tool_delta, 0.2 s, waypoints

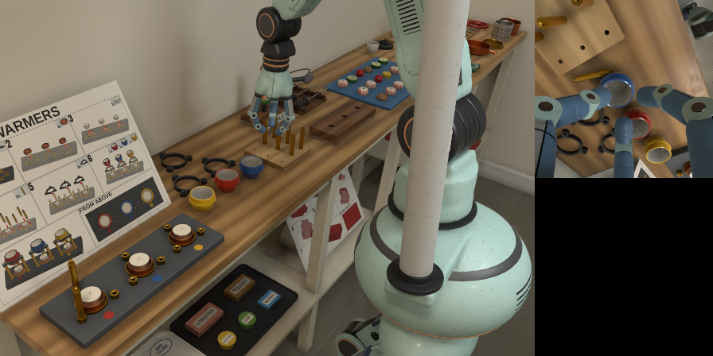R 43 597 1119, -1 100 -1, -11 -1 -99, 27, tips 0 -22 146, 19 11 146, -18 10 146. Base. Camera 737, 3 55 83, 100 -6 0

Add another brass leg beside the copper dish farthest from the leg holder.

R527454499501501500500t500499500i500500500m500500500 B500500500
